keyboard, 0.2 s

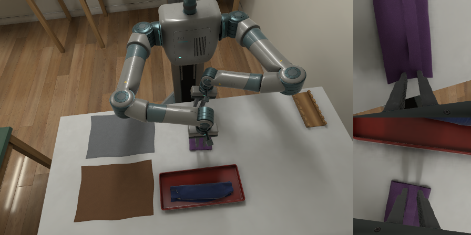R 62 1019 446, -3 100 0, -100 -3 -8, 24. L 58 1053 683, -21 98 -2, -98 -21 -7, 25. Base. Camera 1934, -5 86 51, 100 6 0

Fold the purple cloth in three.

R> a1 s1 L> a1 f1
